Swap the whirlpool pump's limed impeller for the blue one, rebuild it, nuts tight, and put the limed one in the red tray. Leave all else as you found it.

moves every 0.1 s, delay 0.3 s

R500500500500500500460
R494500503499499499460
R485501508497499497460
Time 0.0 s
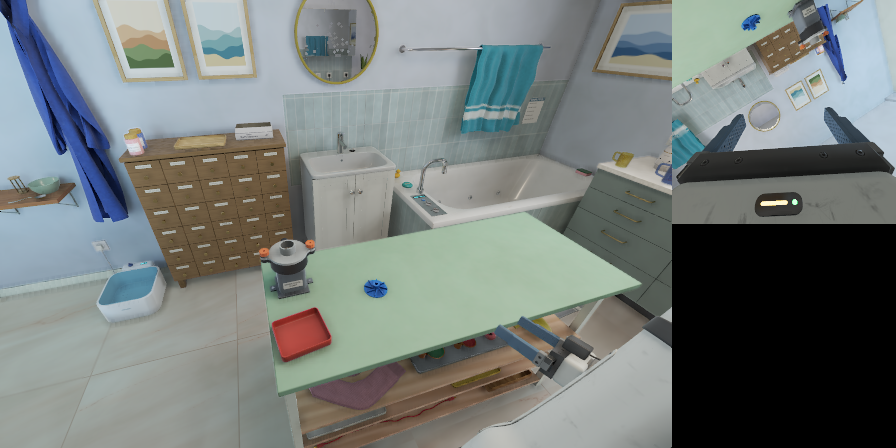C533 R592624346444507582423460451110e587535287

R474502515495498494460
R464502521493497492460
R457503525492496490462
R453503526491496489500
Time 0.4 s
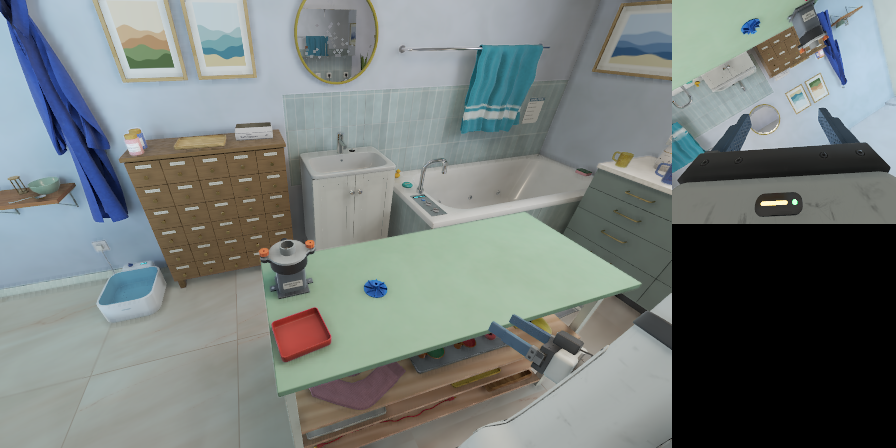C533 R586624350443513581422461451085e582533289

R453503526491496489500
R453503526491496489500
R453503526491496489500
R453503527491496489500
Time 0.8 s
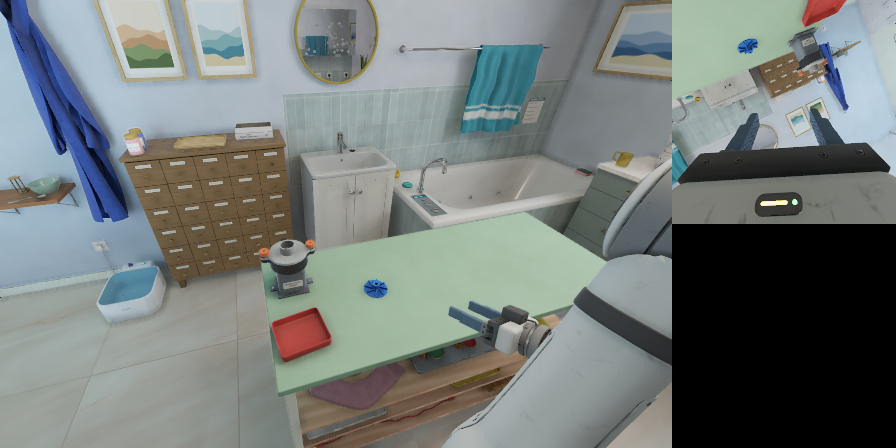C533 R569625360442529576420467451070e568527292

R453502527491496490500
R454502527491496490500
R454502526491496489500
R454502526491496489500
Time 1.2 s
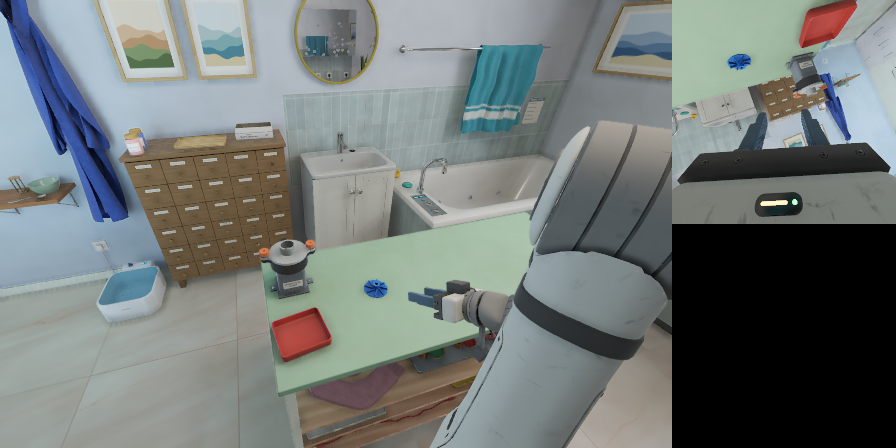C533 R545627373444551565418474450047e547521292

R454502527491496489500
R454502528491496489500
R454502528491496490500
R454501527491496490500
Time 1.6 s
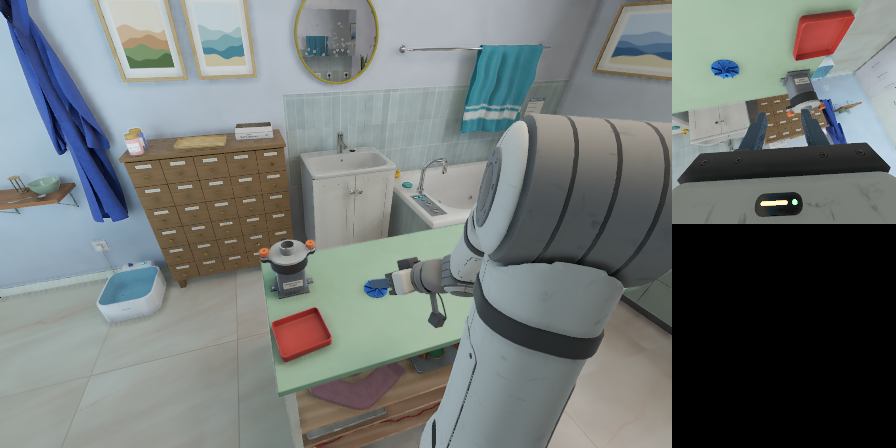C533 R527628383449566555417480448047e539520291

R454501527492496489500
R454501527492496489500
R454501527491496490500
R455501527491496490500
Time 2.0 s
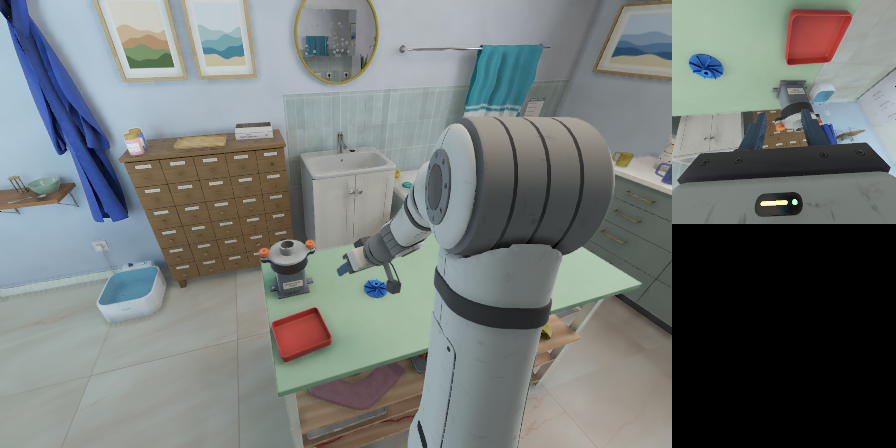C533 R507629395458581542418486445047e532521298

R455501526491497490500
R455501525491497490500
R455501526491496490500
R455501527491496490500
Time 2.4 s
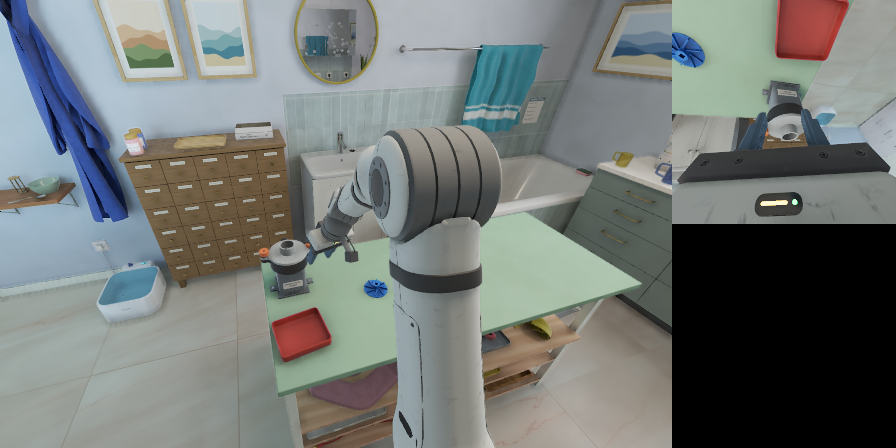C533 R487630407470591528419492441047e523526311

R455501527491496489500
R454500527491496489500
R458501525493496491500
R463503522494497493500
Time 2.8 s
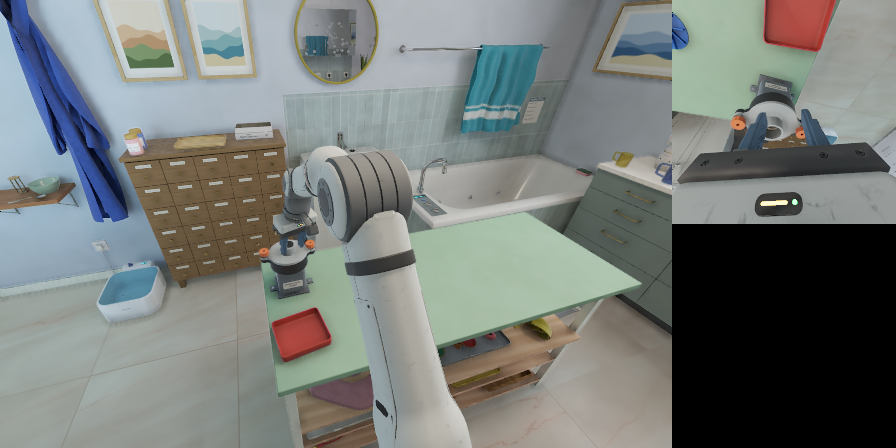C533 R465630420487599511422497437047e505543331

R470504517495497495500
R479507512497498497500
R488508508
R495503504
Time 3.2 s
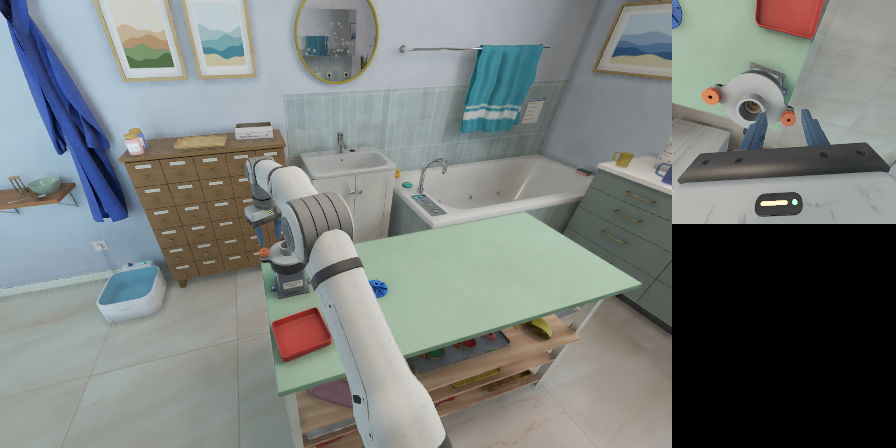C533 R450631428498600501425500434047e494560343

R498500501
hold
hold
hold
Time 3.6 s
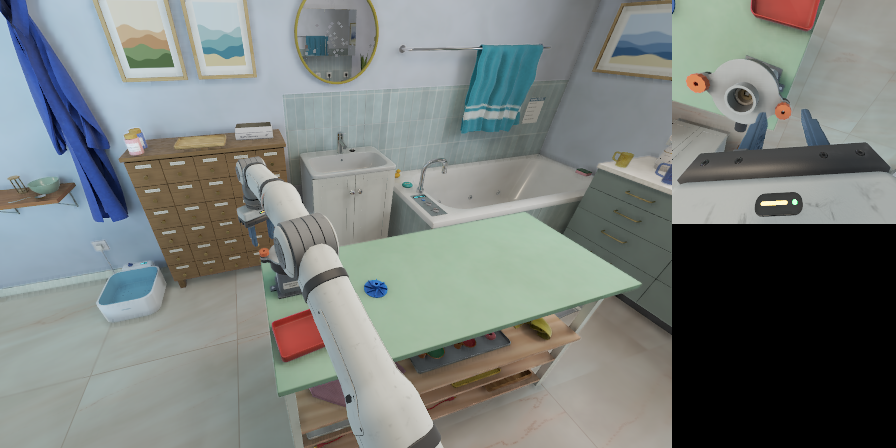C533 R445634431500600499426500433047e488574349

R500500500500488500500
R500501501500478500500
R499503502
R498505503500499500500
R497509504500507500500
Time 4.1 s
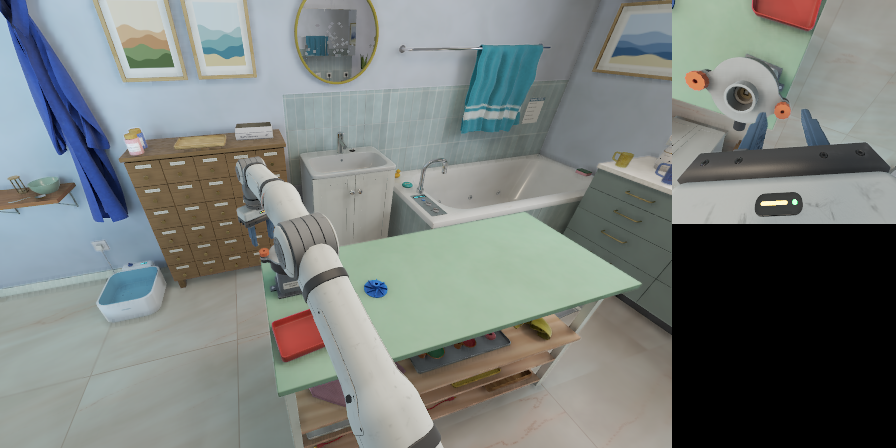C533 R445634431500600500431500428047e488574349

R497512505500510500500
R497512505500511500500
R497511505500511499500
R497508504500508499500
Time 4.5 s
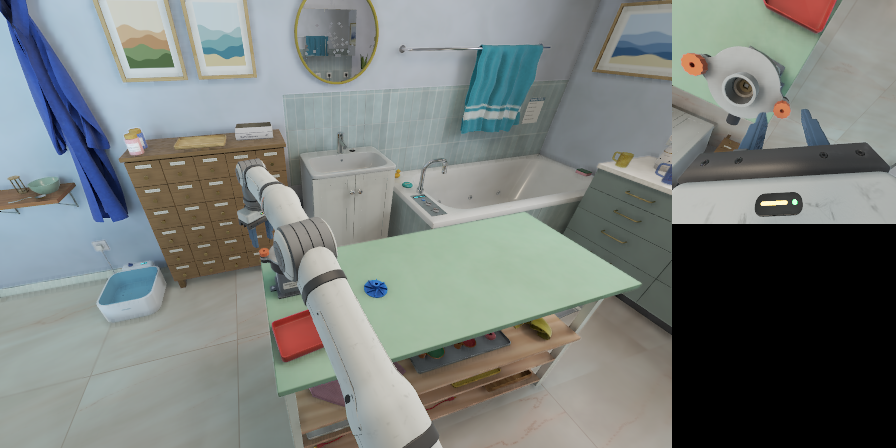C533 R444636433500600500436500423047e487578350

R498506503500505500500
hold
R500500500
hold
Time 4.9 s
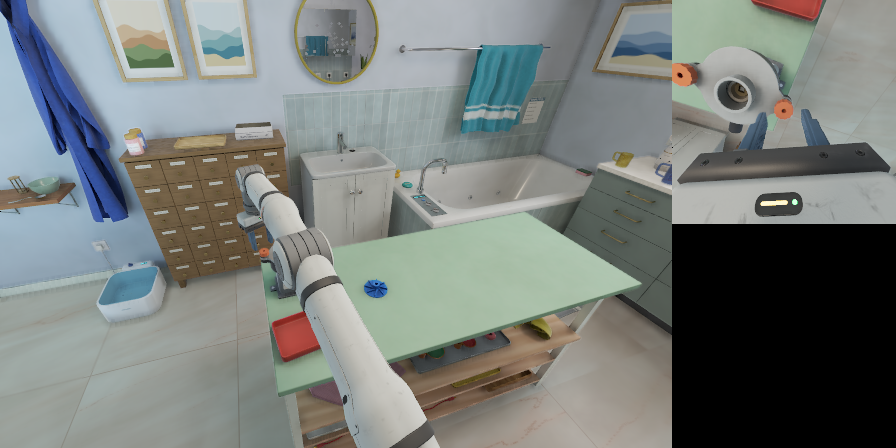C533 R443642435501600499425500434047e486586353

hold
R501506499
R501512498
R501514499
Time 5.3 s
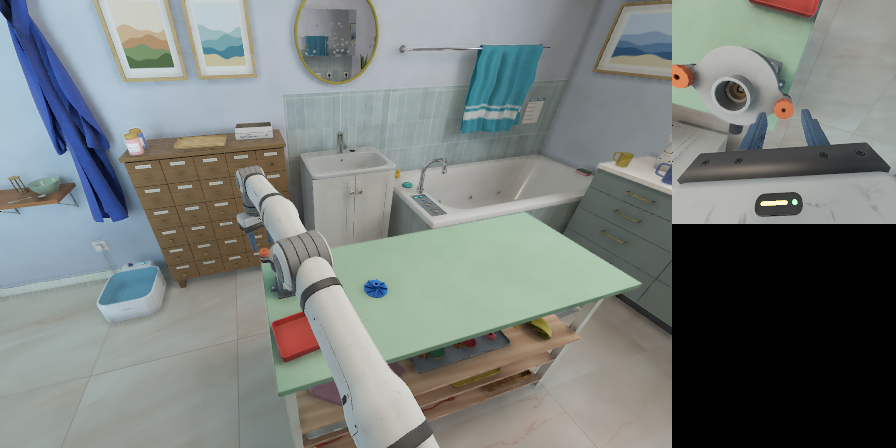C533 R443642435501600499424500435047e486586353

R500513499
R500512500
R500510500
hold
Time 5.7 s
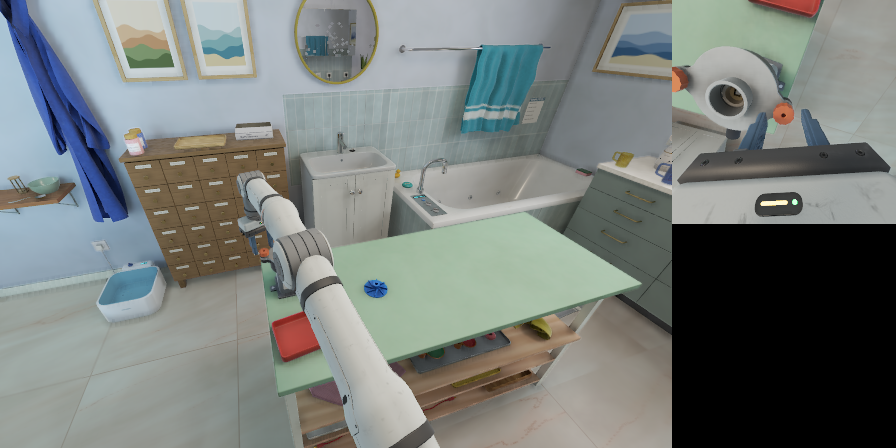C533 R443646435501600499424500435047e486585352

R501501499
hold
R500500500
hold
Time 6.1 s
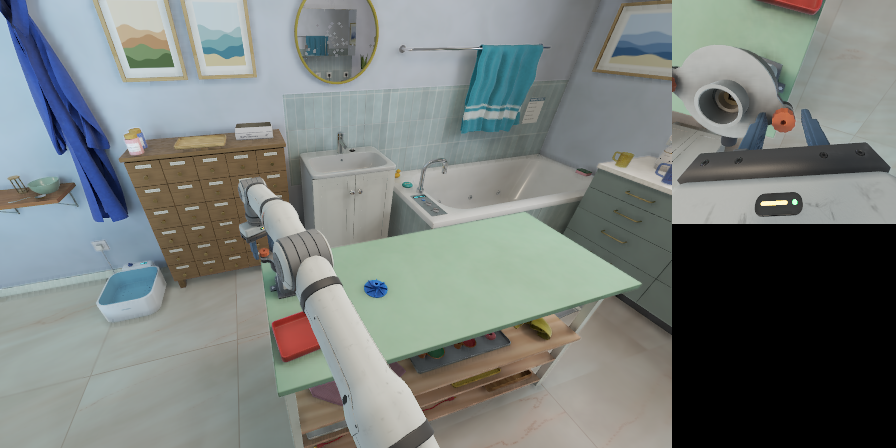C533 R443650435501600499424500435047e486585352

hold
R500499499500501500460
R500499499500500500460
R500499500500500500460
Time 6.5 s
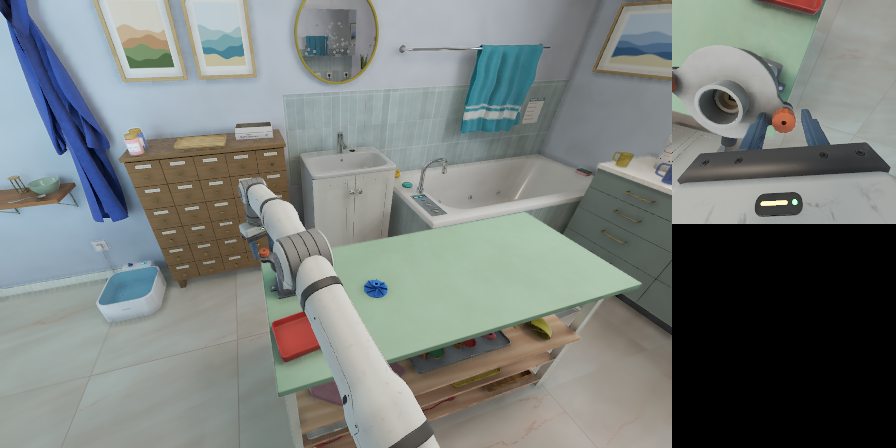C533 R443651435501600499424500435047e486585352

hold
R500500500500500500463
hold
R500500499500496500500
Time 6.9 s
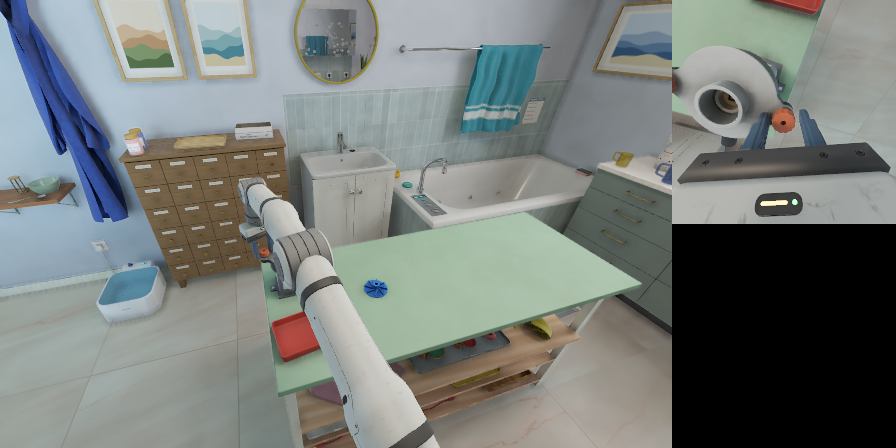C533 R443650435501600499424500435037e486585352

R500500499500477500500
R500500499500456500500
R500500499500446500500
R499500499500444500500
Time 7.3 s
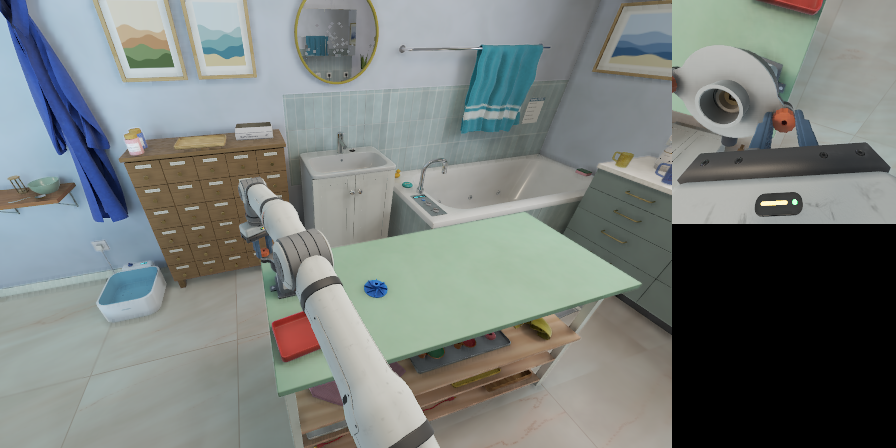C533 R443650435501600499428500430029e486585352

R499500499499444500500
R499500499499444500500
R499500499499444500500
R499500499499444500500
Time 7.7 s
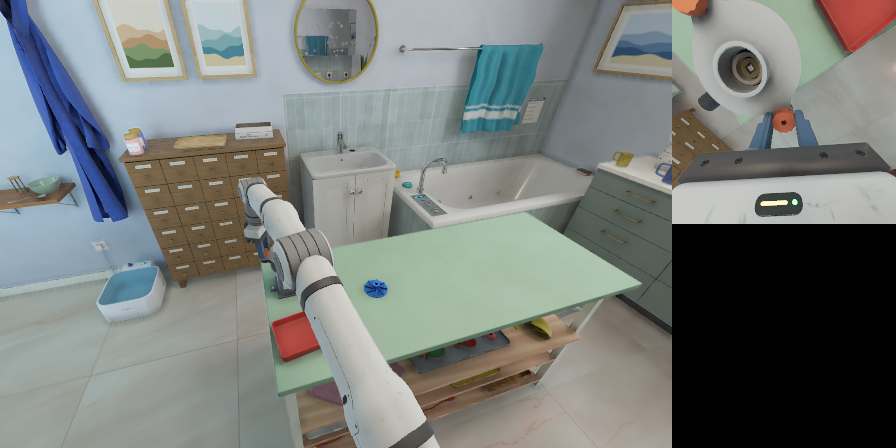C533 R443650435501600500499500400029e486585353

R499500498499445500500
R500500498499445500500
R500500498499444500500
R500500498499444500500
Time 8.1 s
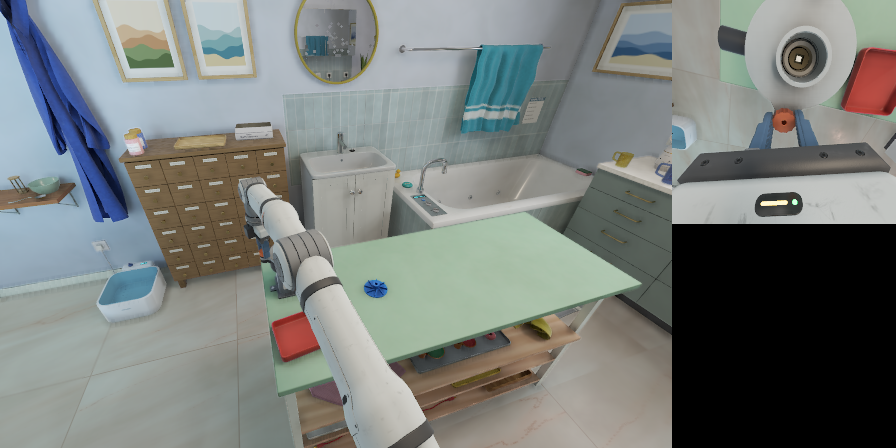C533 R443650435501600500567499425029e486585353

R500500498499444500500
R500500498499444500500
R500500498499444500500
R501500498499445500500
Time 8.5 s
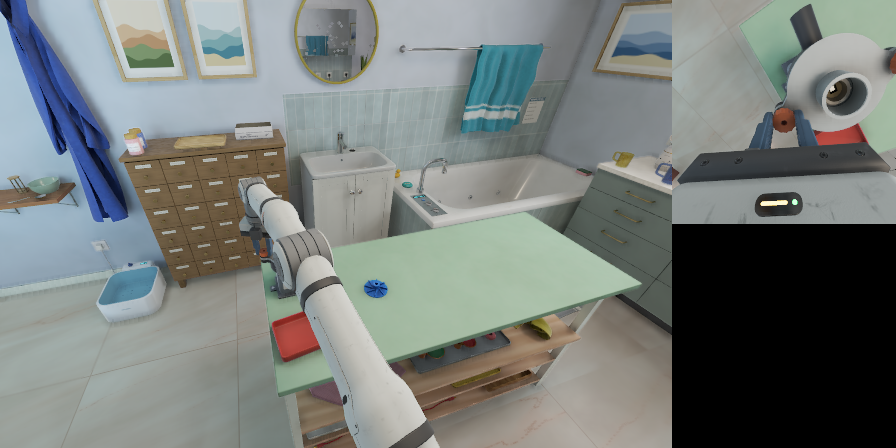C533 R443650435500600500600499509029e486585352

R501500498499445500500
R501500498499444500500
R501500499499444500500
R501500499499444500500
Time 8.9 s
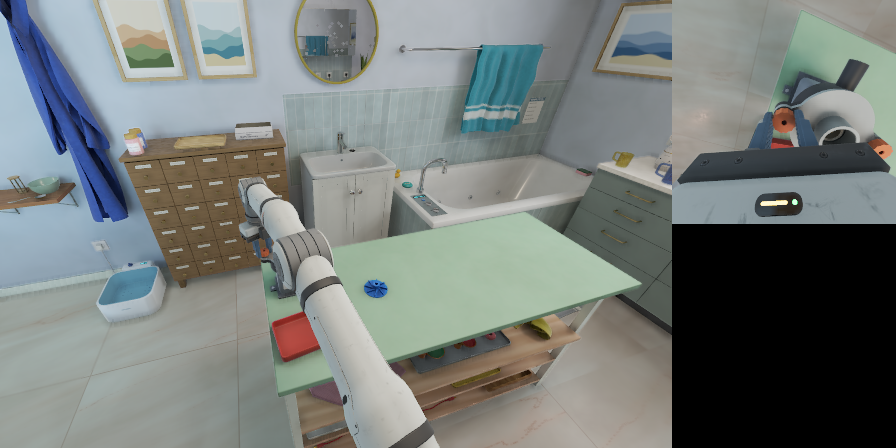C533 R443650435500600500560500580029e486585352

R501500499499445500500
R501500499499445500500
R501500499500445500500
R501500500500445500500
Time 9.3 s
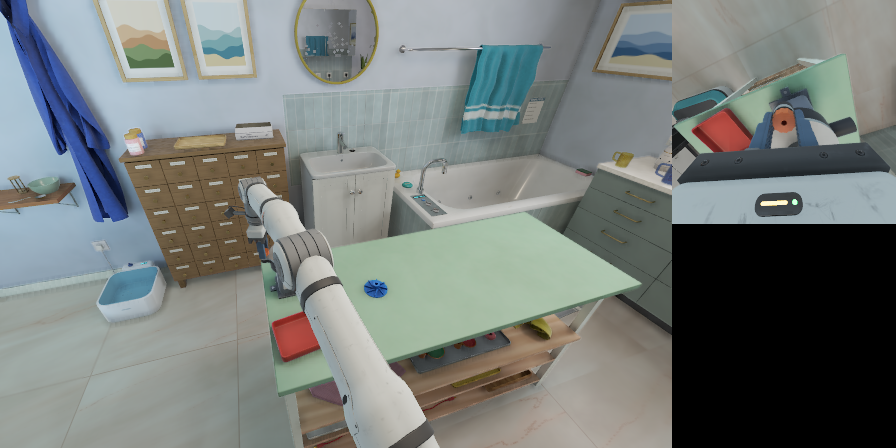C533 R443650435500600500491500600029e486585353

R501500500500444500500
R501500500500444500500
R501500500500445500500
R500500500500449500500
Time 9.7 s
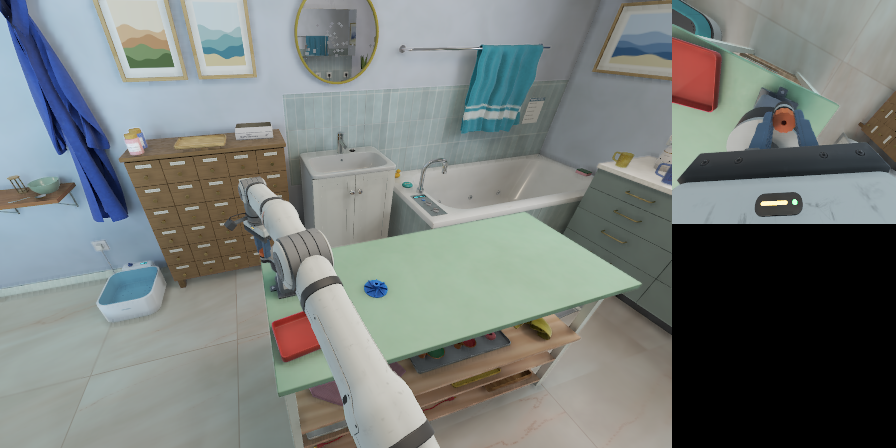C533 R443650435500600500420500560029e486585353

R500500500500468500500
R500500500500488500500
hold
hold
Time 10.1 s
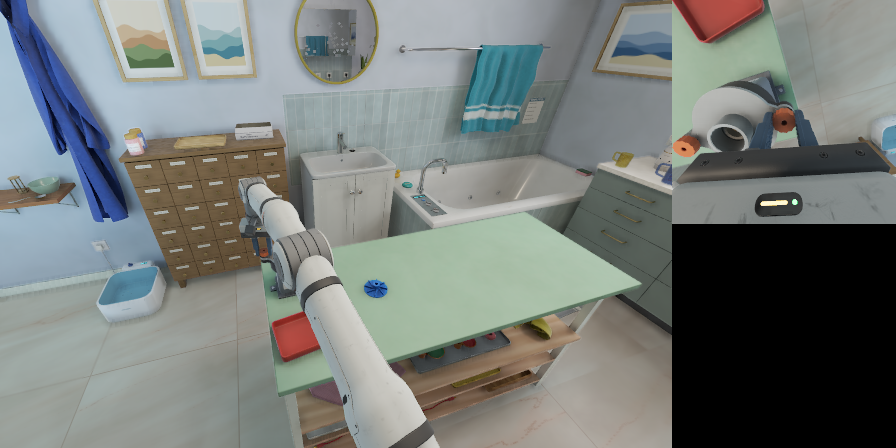C533 R443650435500600499401500483029e486585353

R500501500500501500513
hold
hold
R500499500
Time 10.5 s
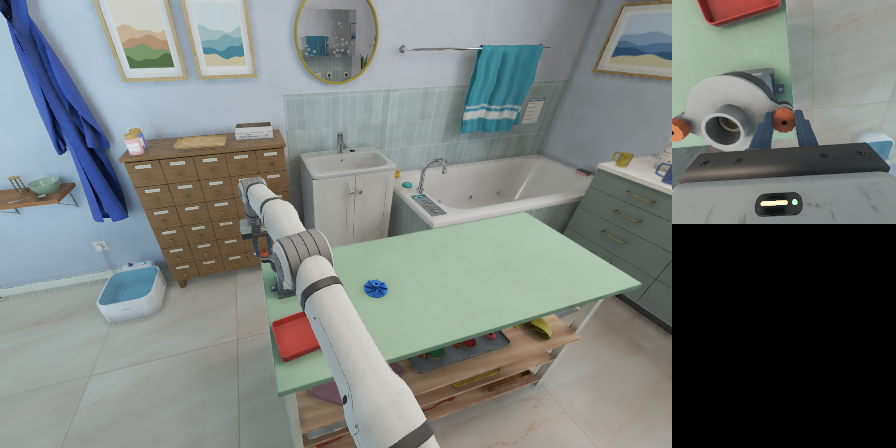C533 R443650435500600499404500473029e486585353

R500499500500503500500
R500499500500523500500
R500500500500544500500
R500499499500553500500
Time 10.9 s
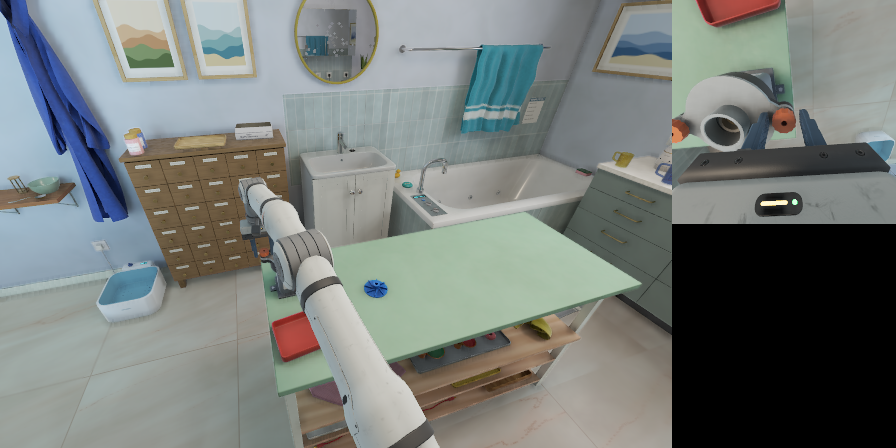C533 R443650435500600499404500474042e486585353

R500499499500555499500
R500499500500555499500
R500501500500555500500
R500500500500556500500
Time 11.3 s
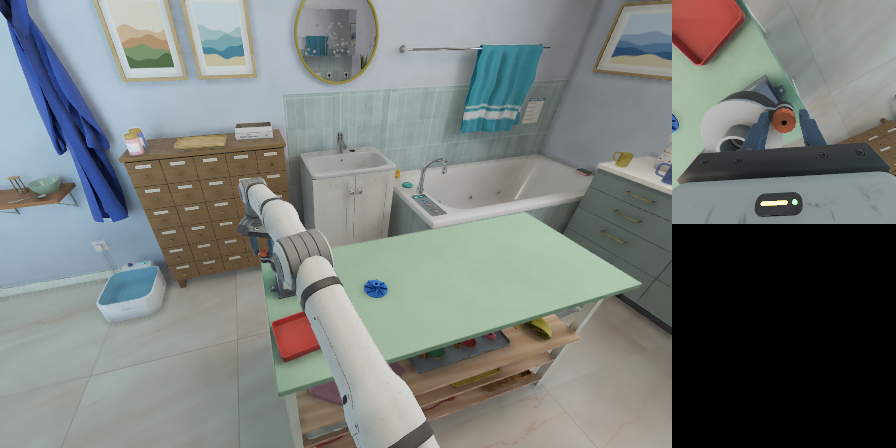C533 R443650435500600499407500537042e486585353

R500499500500556500500
R500500500500555499500
R500500499500555499500
R500500499500555500500
